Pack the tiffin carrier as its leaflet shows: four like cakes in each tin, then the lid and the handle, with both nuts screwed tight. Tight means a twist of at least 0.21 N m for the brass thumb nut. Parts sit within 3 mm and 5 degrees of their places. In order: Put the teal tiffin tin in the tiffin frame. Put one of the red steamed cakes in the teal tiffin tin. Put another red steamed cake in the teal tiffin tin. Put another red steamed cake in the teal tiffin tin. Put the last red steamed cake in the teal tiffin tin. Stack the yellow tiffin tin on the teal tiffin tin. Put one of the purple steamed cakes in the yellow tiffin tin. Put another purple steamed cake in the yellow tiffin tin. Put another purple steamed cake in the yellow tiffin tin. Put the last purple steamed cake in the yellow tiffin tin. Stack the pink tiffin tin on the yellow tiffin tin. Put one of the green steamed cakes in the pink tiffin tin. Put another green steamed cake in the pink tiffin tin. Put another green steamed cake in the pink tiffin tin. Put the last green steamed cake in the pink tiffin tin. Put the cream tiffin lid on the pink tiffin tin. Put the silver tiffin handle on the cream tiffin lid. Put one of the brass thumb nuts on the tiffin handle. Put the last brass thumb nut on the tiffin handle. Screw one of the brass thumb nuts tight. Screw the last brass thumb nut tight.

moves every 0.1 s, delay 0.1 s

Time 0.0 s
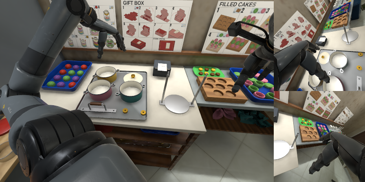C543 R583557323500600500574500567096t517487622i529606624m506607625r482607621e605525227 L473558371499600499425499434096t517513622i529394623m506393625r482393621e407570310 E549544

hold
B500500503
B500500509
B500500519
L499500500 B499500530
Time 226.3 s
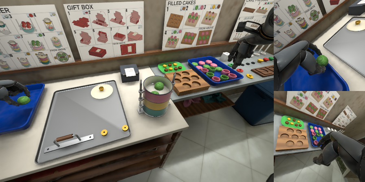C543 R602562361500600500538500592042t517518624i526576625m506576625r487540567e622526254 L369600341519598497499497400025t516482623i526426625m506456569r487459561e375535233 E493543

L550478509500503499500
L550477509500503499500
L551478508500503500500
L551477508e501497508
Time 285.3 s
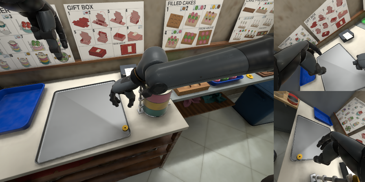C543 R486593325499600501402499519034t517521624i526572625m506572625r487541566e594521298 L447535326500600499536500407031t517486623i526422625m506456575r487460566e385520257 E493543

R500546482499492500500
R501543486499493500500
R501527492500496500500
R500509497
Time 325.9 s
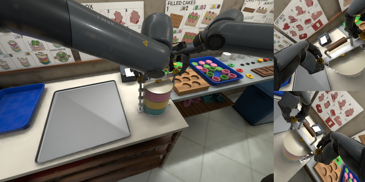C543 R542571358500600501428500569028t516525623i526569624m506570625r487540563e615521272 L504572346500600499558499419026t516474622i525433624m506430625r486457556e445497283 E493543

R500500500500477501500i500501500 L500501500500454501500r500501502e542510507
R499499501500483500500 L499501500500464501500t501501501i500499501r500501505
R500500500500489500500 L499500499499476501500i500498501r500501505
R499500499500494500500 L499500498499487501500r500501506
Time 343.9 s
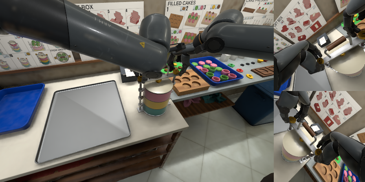C543 R542571358501600501435499576030t516523624i526570624m506570625r487541561e616522270 L504573346499600499545499411028t516475623i525432624m506431624r487458559e436497282 E493543

R500500500500474501500r500499504 L500500500500451501500t500501500r500501505
R500499500500478500500 L500501500500457501500r500501504
R500500500500485500500r500500501 L499501500500468501500i500499501r500501503
R499500500500491500500 L499501499499479500500i500500501r500501502
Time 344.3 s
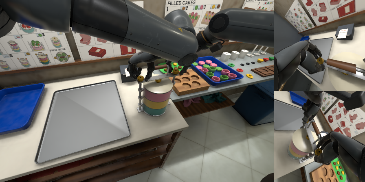C543 R542571358499600502412499547030t516523624i526570624m506570625r487540566e614521273 L504573346500600499592500460030t516476623i526430624m506430624r487459565e454500285 E493543

L500500499499490500500
R500499499
hold
hold
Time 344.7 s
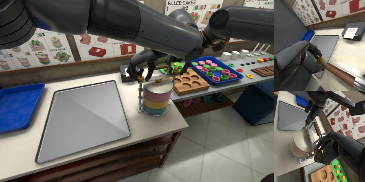C543 R542571358499600502410499543030t516523624i526570624m506570625r487540566e614521275 L504573346500600498596500472030t516476623i526430625m506430624r487460567e459502286 E493543

Rt501503500i500498500m500497500 Lt500499501i500504500m500502501
Rt501505500i500496500m500495500 Lt500496501i499506500m500504501
Rt500505500i500496500m500495500 Lm500505500
Rt500504500i500496500m500496500 Li500502500m500502500
Rt501507498i500498499m500497498 Lt501495498i500504498m500503498r500500499
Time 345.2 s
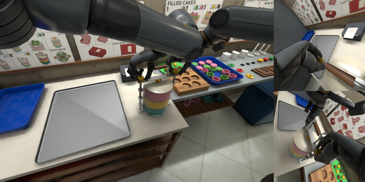C543 R542571358499600501410499543023t517526624i525566624m506566625r487540566e614521275 L504573346499600498596500472024t516473624i525434625m506433625r487460567e459502286 E493543

R500500500t502519494i499493498m500492496r500500497 Lt501489497i500506498m500506497r500500497
R500500500500501500500t503526490i499490496m500488494 L500500499500503500500t501488496i499507498m500507497
R500500500500510500500t502524491i499491497m500489495r500500497 L500499500501522500500t502484495i499510497m500509497r500500497e485489494
R499499500500520500500t502524492i499490497m500487495r500500497 L500499500501542500500t502481494i499512497m500511496r500500497
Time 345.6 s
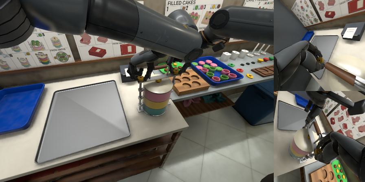C543 R542571358499600501411499545018t517530623i525564624m506565624r487540564e613521274 L504573346499600498594500467019t517470623i525436624m506434624r487460564e458502286 E493543

R499499500500526500500i499489497r500500497 L500499499500552499500t502480494m500512496r500500497
R499499501500528500500t503523492r500500497 L500499499499553499500r500500497e451491492
R499499501500533500500t503521493i499491497m500488495r500500497 L500499499500553500500t502482494i499510497m500510496r500500497
R500500501500538500500t502519494i499492498m500490496 L500499499500551500500t501484495i499508497m500508497
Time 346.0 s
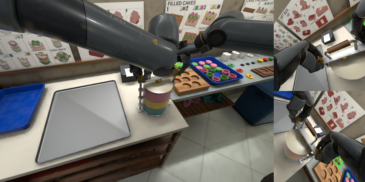C543 R542572358500600501440499580018t517529623i525563624m506565624r487540559e616522270 L504573346498600499535499406018t517470623i525437625m506435624r487460559e436497282 E493543

R499500501500543500500t502517495i499493498m500491497r500501498 L500499499500545499500t501487496i499507498m500507497r500499498e456509494
R499500501500546500500t502515495i500494498e491492512 L500499500500538499500t501489497i500506498m500506498
R500500501500550500500t502515496i500495499m500492498r500501499 L500499500500531499500t501490497r500499499
R500500501500551500500t502514496m500492497r500501499 L500499500500526499500r500499499
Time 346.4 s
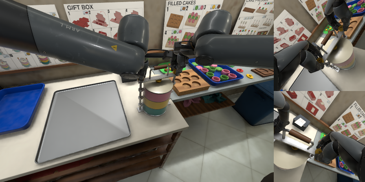C543 R542572359499600500495500600018t517529623i525564624m506565624r487541558e615520272 L504573346498600499482499402019t517471623i525437624m506435625r487459558e424500280 E493543

R500500501500547499500r500501499 L500499500500521499500i500505499r500499499
R500500500500541499500r500501499e473485527 L500499500500516499500t500488497i500506499r500499499
R500500500500526499500t502513496i500496498m500493497 L500498500500510500500
Ri500496499
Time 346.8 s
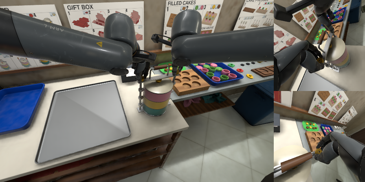C543 R542572359500600501559499581019t517529623i525563624m506565624r486542556e603513285 L504573345499600500453499412019t517471623i525437625m506435625r486458556e416504280 E493543

R501500499499502500500t502513497 L501499500
Rt502516496i500494499m500492497 Lt500490497i500505498m500505498
Rt501515496 Lt500492498i500504499m500504499
R500500500500498500500t500506498i500498499m500497499 Lt500496499i500501499m500502499
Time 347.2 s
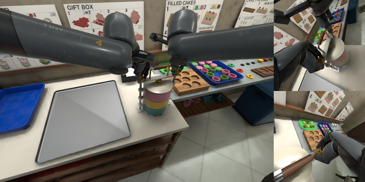C543 R542572359500600501560500580019t517529623i525564624m506565624r486543556e603513285 L504573345499600500453499412020t516472623i525437625m506435625r486458556e416504280 E493543

R500500500500495500500t500499500i500501500m500501500 L500499500500499500500t501500500i500499500m500499500
R500500500500486500500t500499500m500501500 L500499500500495500500t500501500i500499500
R500500499500475500500t500498500i500502500m500502500 L500499500500490500500t500501500i500498500m500498500e508493499
R501500499500463500500t500498500i500503500m500502500 L501500500500482500500t500502500i500498500m500498500
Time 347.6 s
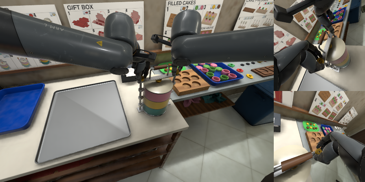C543 R542572359500600501547499588022t517527623i525565624m506566625r486543556e605514284 L504573346499600500458499409023t517474623i525436625m506434625r486458556e416504280 E493543

R501500499499453501500t500497500i500503500m500503500 L501500500500476500500t500504500i500496500m500496500
R501500499499449501500m500502500 L501500500500471500500m500497500
R501499499500449501500t500499500i500501500m500502500r500499503 L500501501500469500500t500501500i500496500r500501502e528489502
R501499500501454501500i500502500r500499505 L500501501500464500500r500501505
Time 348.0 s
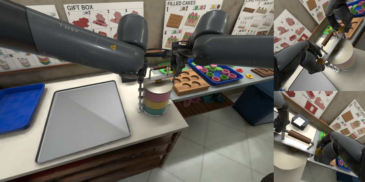C543 R542572358501600500471500596028t517524623i525568624m506569625r487542557e615521271 L504573346499600499500499400031t517477623i526431625m506430625r487458557e426499281 E493543

R500499500501460501500r500499505 L500500500500458501500r500500506
R500500500500465501500r500499506 L500500500499453501500r500501506e547495505
R500500500500468501500r500499505e496495505 L500500501499449500500r500501505
R500499500500472501500r500499504 L500500500500450501500r500501504
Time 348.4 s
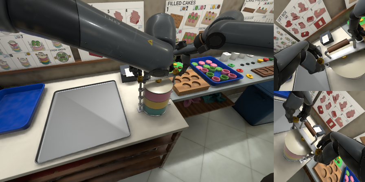C543 R542572358500600501429499570029t517524623i526570624m506570625r487541564e616522271 L504573346500600498557499418031t517477623i526430625m506430625r487459564e439497283 E493543

R500499500500477500500 L500500500500454501500
R499500500500483500500 L500501499499465501500
R499499500500489500500 L500501499499477500500
L500500500500487500500
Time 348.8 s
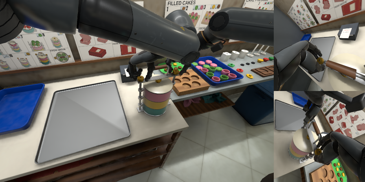C543 R542571358499600501410499544029t517524623i526570624m506570625r487540566e613520274 L504573346500600498595500468031t517477623i526430625m506430625r487460567e457502286 E493543

R500500500500499500500
hold
hold
Rm500499500 Lt500499500i500502500m500502500
Rt500504500i500496500m500495500 Lt500495500i499505500m500506500
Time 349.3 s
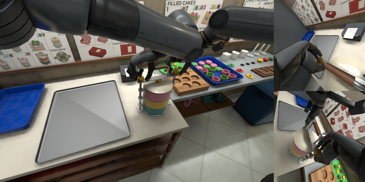C543 R542572359499600501410499543029t517524623i526570624m506570625r487540566e613520275 L504573346500600498596500472031t517477623i526430625m506430625r487460567e459502287 E493543

R500499499 Li499505500
Rt500504500i500496500m500495500 Lt500496500i500505500m500505500
Rt500501500i500501500m500499500 L500500499t500497499i500502499m500503498
Rt501510498i500497499m500496498r500500499 Lt501490497i500506498m500506497r500500498
Rt501515496i500494499m500494497r500500497 Lt502484495i499508497m500508496r500500497
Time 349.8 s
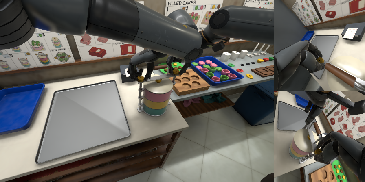C543 R542571358499600501410499543023t517526624i525566624m506565625r487540566e613520275 L504573346500600498596500472022t517472623i525434625m506434625r487460567e459502286 E493543

R500500500500507500500t501513497i500496499m500495498 L500499500500516500500m500508497r500500497e491492495
R500500500500518499500t501513496i500496499m500494498r500500497 L500499500500537500500t502485496i499509498m500509497r500500497
R499500500500525499500t501514495i500495498m500493497r500500497 L500499499500550500500t502484495r500500497
R499500501500527500500t501516495i500494498m500492497r500500497 L500499499500553499500t502481494i499510497m500510496r500500497e453490491
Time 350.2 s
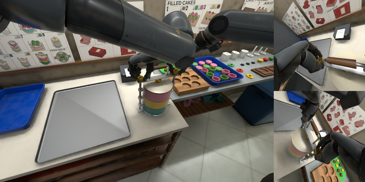C543 R543571358500600501419500558019t517529623i525565624m506565624r487540563e614521273 L504573346499600498580500440019t517470623i525435624m506435624r487460562e453499285 E493543

R499499501500531500500t501518494i499493498m500491496r500500497 L501499500500553499500t501480493i499511497m500511496r500500497
R500499500500536500500t502522493i499492498m500489496r500500497 L501499499500553499500t501478493i499512497m500512496
R500500501501541500500t503524491i499491497m500488495 L500499499500547499500t501480494i499511497m500511496r500499497e455507494
R500500501501546500500t503523492r500501498e493492509 L500499500501539499500t502481494i499510497m500510496
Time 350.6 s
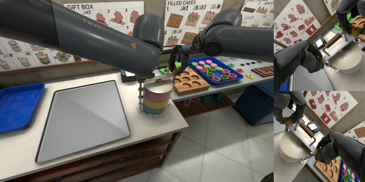C543 R543571358500600500456500590018t517529623i525563624m506564624r487540559e616521270 L504573346499600499513499401018t517470623i525436625m506435625r487459559e432498282 E493543

R500499501500549500500t503524492i499490497m500487495 L500499500501533500500t501485496i499508498m500508497
R500500501500551500500t503523492r500501499 L500499500500528500500t501487496i500506498m500507497r500499499
R500500501500550500500t503521493i499491498m500488496r500501499 L500499500499523500500t501489497i500505498m500506498
R501499501500543500500t502520494i499492498m500489496r500502499e473484527 L500499500500517499500t501491497m500505498r500499499
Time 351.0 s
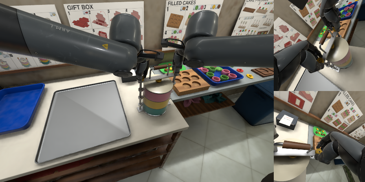C543 R542572359500600500528500596018t517529623i525563624m506564624r487541557e611517277 L504573346498600500465499406019t517471623i525436625m506435625r487458557e419502280 E493543

R501499500500530499500t502519494i499493498m500490496 L501499500500511499500t501491498i500505499
R500500500500514499500t502517495i500494498m500491497 L501499500500505500500t500489497
Rt502515496i500495499m500492497 Lt501485496i500507498m500507497
R501499499t502514496i500496499
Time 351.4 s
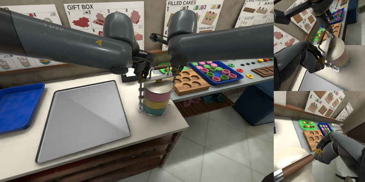C543 R542572359500600501560499580018t516529623i525563624m506564625r486543556e603513285 L504573346499600500453499412020t517472623i525436625m506436625r486457556e416504280 E493543

Rt502513497m500493498
Rt501507499i500498500m500496499 Lt500493498i500503499m500503499
R501500500500497500500t499500500i500499500m500499500 L501499500500499500500t501500500i500499500m500500501
R501500500500489500500t500499500i500501500m500501500 L501499501500496500500t500501500i500499500m500499500
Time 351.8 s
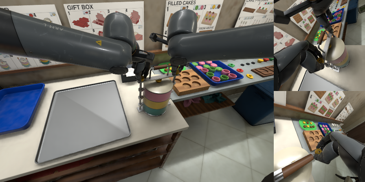C543 R542572359500600501559499580020t517528624i525564625m506565625r486543556e603513285 L504573346499600500453499412020t517472623i525436624m506436625r486457556e416504280 E493543

R501500499499478500500t500499500m500502500 L501499500500492500500t500501500i500498500m500498500
R500500499499467501500t500499500i500502500m500503500 L501500500500485500500t500501499i500498500m500497499e510492499
R501501499500456501500t499498500i500503500m500503500 L501500500500478500500t500502500i500497500m500497500
R501500499500450501500t499497499i500503499 L501500500500473500500t500502500i500497500m500497500
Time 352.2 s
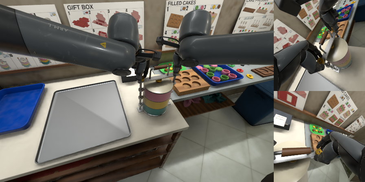C543 R542572359500600500524500597024t517526624i525566625m506567625r486543556e609516280 L504573346499600500469499405026t516475623i525434624m506433624r486457556e418503280 E493543

R501500499500448501500i500502500m500502500r500499502 L500501500500469501500e526489502
R501499500501452501500t500499500i500502500r500498506 L500501501500465501500t501500500i500498500m500498500r500501503
R500499500501458501500r500497507 L500500501500460500500m500499500r500502506e539490504
R500499500500463501500r500499506 L500500500500455500500r500503507
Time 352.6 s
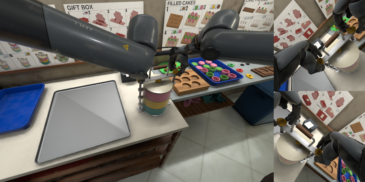C543 R542571359500600501453499588029t516523623i526569624m506570625r487541560e616521270 L504573346499600499518499402030t517476623i526431624m506430625r487458558e429498281 E493543

R500499500500467501500i500501500r500500504 L500500500500450501500r500501506
R500500500500471500500r500500503 L500500500499449501500r500500504e550505506
R500500500500476500500e494496509 L500500500499453500500t499500500r500500503
R500500500500481500500 L500500500500460501500r500500502
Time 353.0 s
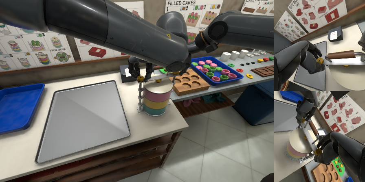C543 R542571358500600501418499557030t516523623i526570624m506570625r487540566e615521272 L504573346500600499579499439030t517476623i526430624m506430625r487460565e448498284 E493543

R499499500500488500500 L499501499500472501500
R499500500500493500500 L499501499499484500500
hold
hold
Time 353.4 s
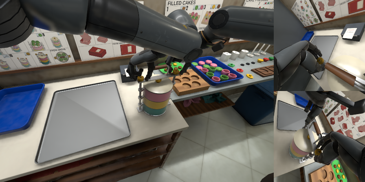C543 R542571359499600501410499543030t516523623i526570624m506570625r487540566e613520275 L504573346500600498596500472030t516476623i526430624m506430625r487460567e458502286 E493543

hold
Rt501505500i500496500m500494499 Lt500496500i500504500m500505500
hold
Rt500505500i500496500m500495500 Lt500496500i500504500m500505500
Rt500501500i500499500m500501500 Lt500497500i500499500m500501500
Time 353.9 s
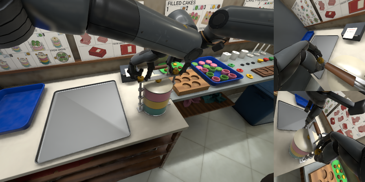C543 R542571359500600501410499543023t516526624i525566624m506565625r487540566e613520275 L504573346500600498596500471023t516473623i525433625m506434625r487460567e459502286 E493543

Rt501511497i500497499m500496498r500500499 Lt501497500i500502500m500503499
Rt502522493i499492498m500490496r500500497 Lt502485496i499508498m500508497r500500498
Rt503528490i499489497m500487495 Lt503475491i499514496m500514494r500500497
Rt503526491r500500497 Lr500500497
R499499500500505500500i499489497r500500497 L500500501500509500500t503477492i499513496r500500497
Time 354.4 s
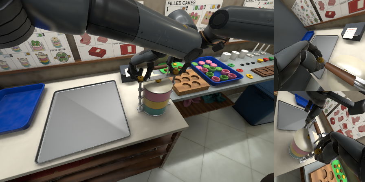C543 R543571359500600501410499543019t516528623i525564624m506563624r487540563e613520275 L504573346500600498596500471019t516470623i525434624m506435624r487460564e459502286 E493543

R499500500500515500500t503524492i499490497m500489496r500500497 L500499501500530500500t503479493m500512495r500500497
R499500500500523500500t503521493i499491497m500490496r500500497 L500499500500547500500t502481494i499512497m500511496r500500497e462484491
R499500500500526500500t503519494i499493498m500491497r500500497 L500499499500553499500t502483495i499511497r500500497
R499500500500530500500t502517495m500492497 L501499500500553499500t502485496i499509498m500509497r500500497e450494491
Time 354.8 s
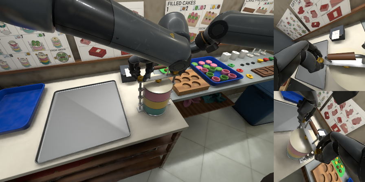C543 R543572359500600501423499564019t516528623i525564624m506564624r487540560e615521272 L504573346499600498570500429019t516470623i525434625m506436625r487460561e450498285 E493543

R499500501500535500500t502516495i500494498r500501498 L501500500500554499500t502486496i499508498m500508497r500499497
R499500501500540500500t502515496i500495499m500493498 L501499499501550499500t502487496i499507498m500507497e452507494
R499500501500544500500r500501499 L501499499500541499500t502489497i500506498m500506498r500499499
R500500501500547500500r500501499e488489516 L501499500500534500500t502490497i500505498r500499499
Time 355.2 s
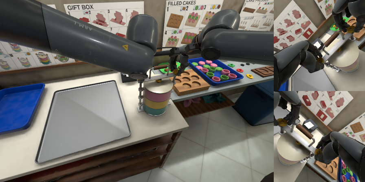C543 R543571359500600500468500595019t516528623i525564624m506564624r487541557e616521270 L504573346499600499501499400020t516471623i525435625m506436625r487459557e429498281 E493543

R500500501500551500500t503514496r500501499 L501499500500530500500r500499499
R500500501500551499500i500496499m500494498r500501499 L501499499500525499500t502488497r500499499
R500500501500546499500t503513497e472483529 L501499500500519499500t502485496i499507498m500507497e488506498
R500500500500535499500t502513497 L501499500500513499500t502483495i499508498m500508497
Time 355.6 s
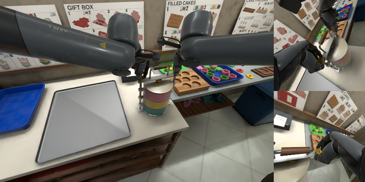C543 R542572359499600500540500592020t516528623i525564624m506564625r486542556e609516279 L504573346499600500460499408020t517472623i525435624m506436625r486458556e418503280 E493543

R500500500500518499500 L501499500500507500500
R500500500499506499500
Lm500507497
Rt503512497i500496499 Lt501484495
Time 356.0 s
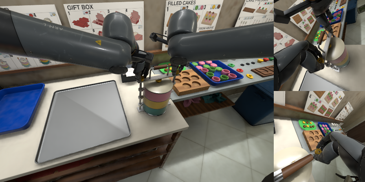C543 R542572359500600501561500579020t516528623i525564624m506564625r486543556e602512285 L504573346499600500451500413019t517472623i525435624m506437625r486457556e416504280 E493543

R501500500500499500500t502508498i500498499m500496498 Lt501490497i500505499m500504498
R501500500500497500500t500502500i500499500m500499500 Lt500498500i500501500m500501500
R500500500500493500500t500499500i500501500m500501500 L502499500499497500500t500501500i500499500m500499500
R500500500500482500500t500499500i500501500m500502500 L501499500499492500500t500501500i500499500m500499500
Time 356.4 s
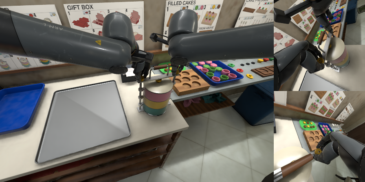C543 R542572359500600501556499583022t516526624i525565624m506564625r486543556e603513284 L504573346499600500453499412022t516474624i525435625m506436625r486457556e416504280 E493543

R500500499500470501500t500499500i500502500m500502500 L501500500500486500500t500501500i500498500m500498500
R501500499500459501500t500498500i500503500m500503500 L501500500500479500500t501501500i500497500m500497500
R501500499500452500500t500497500i500503500m500503500 L501500500500474500500t501502500e520489501
R501500499500449500500m500503500r500500501 L500501500500470500500
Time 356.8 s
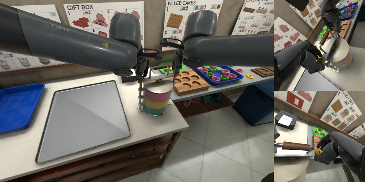C543 R542572359500600500502500600027t516524624i525568624m506568625r486543556e613519275 L505573346499600499480499402027t517476624i525432624m506433625r486457556e421501280 E493543

R501500499500451501500t500499500r500499505 L499501501500466501500t500501500i500499500m500497500r500501504
R500499500500456501500i500501500r500497506 L499500501500461501500i500499500r500503506e538490504
R500499500500461501500r500498507 L500500501500456501500i500499500r500502506
R501500500500467501500r500499505 L500500501500451500500i500499500r500501506e548497505
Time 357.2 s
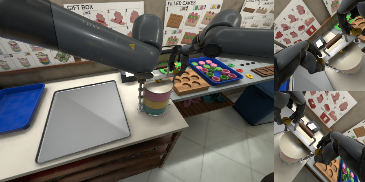C543 R542571359500600501445499583030t516523624i526569624m506570625r487540561e616521270 L504573346499600499529499404030t517477624i526431625m506430625r487460561e432498282 E493543

R500500500500470501500r500500504e495495507 L500500500500449500500
R500500500500474500500 L500500500499451501500r500500503
R500499500500479500500 L500501500499457501500
R500500500500486500500 L500501500499469501500
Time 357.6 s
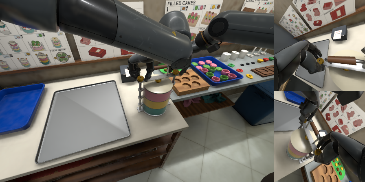C543 R542572359500600501415499553030t516523624i526570624m506570625r487540566e614520272 L504573347500600499585499448031t517477624i526430625m506430625r487460566e451499285 E493543

R499499500500491500500 L500500499499480501500
L499500499500491500500
hold
hold
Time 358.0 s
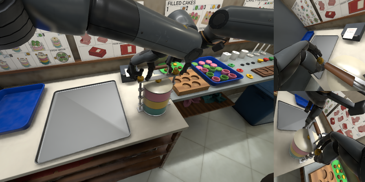C543 R542571359499600501410499543030t516523624i526570624m506570625r487540566e613520275 L504573347500600498596500472031t517477624i526430625m506430625r487460566e459502287 E493543

hold
Rt500504500i500498500m500496500 Lt500496500i500503500m500504500
Rt500506500i500496500m500494500 Lt500495500i500505500m500506500
Lt500495500
Rt501500500i500496500 Lt500499500i500499500m500501499
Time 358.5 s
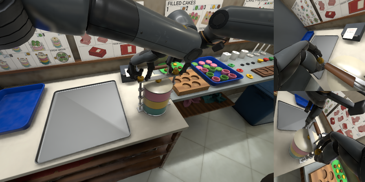C543 R542572359499600501410499543025t516526624i525568624m506567625r487540566e613520275 L504573347500600498596500471025t517474624i525433625m506433625r487460566e458502287 E493543

Rt501507498i500498499m500497498 Lt501490497i500504498m500505497r500500499
Rt502515496i500495499m500494497r500500497 Lt502481494i499509498m500510496r500500497
R500500500500502500500t502520494i500494498m500492496 L500499500500505500500t502477492i499511497m500512495
R500500500500512500500t502519494i499493498m500492497r500500497 L500499500500524500500t501482494i499508498m500510496r500500497e484489494
R499500500500521499500r500500497 L500499500500543500500t501483495r500500497
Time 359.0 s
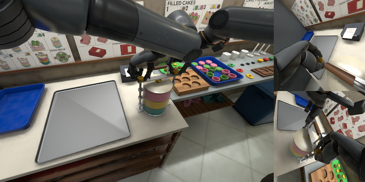C543 R543572359499600501410499544019t517529623i525565624m506564624r487540564e613520274 L504573347500600498595500469019t518470623i525436624m506435624r487460564e458502286 E493543

R499499500500526499500t502519494i499491497m500491497r500500497 L500499499500552500500i499508498r500500497
R499499500500528500500t502519494r500500497 L500499500500553499500t502481494m500511496r500500497e450492491
R499499501500533500500t503521493i499490497m500489496r500500497 L500499500500554499500t502479493i499510497m500512496r500500497
R499499500500538500500t503520493m500490496 L500499499501552499500i499509497r500499498
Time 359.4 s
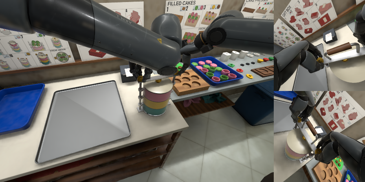C543 R543572359500600501432500573019t516529623i525565624m506564624r487540560e616521270 L504573347499600498551499414019t517471623i525436624m506435624r487460560e441497283 E493543

R499500501500543500500t503519494i499491498r500501498 L500499499501544499500t502481494i499508498m500511496r500499498e458508494
R499500501500547500500t502518495i499492498m500491497e490490513 L500499500500536500500t502483495i500507498m500509497r500499499
R500500501501550500500 L500499500500530500500t501484496r500499499
R500500501501552500500t502517495m500492497r500501499 L500499500500527499500t501487497i500505499m500508498r500499499
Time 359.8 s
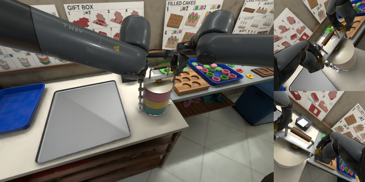C543 R543572359500600500488500599019t516529623i525565624m506563624r487541558e614519272 L504574346498600500486499401019t517471623i525436624m506435625r487459557e423500281 E493543

R500500501500548499500t502516495i500493498m500493497e472482529 L500499500500522499500t501490497i500503499m500506498r500499499
R500500501499539499500t502515496i500494498m500494497r500501499 L500499501500515499500t501492498i500502499m500505498r500499499
R500499501500524499500t503514497i500495499m500494498r500501499 L500499501500508500500t500493498m500504498
hold
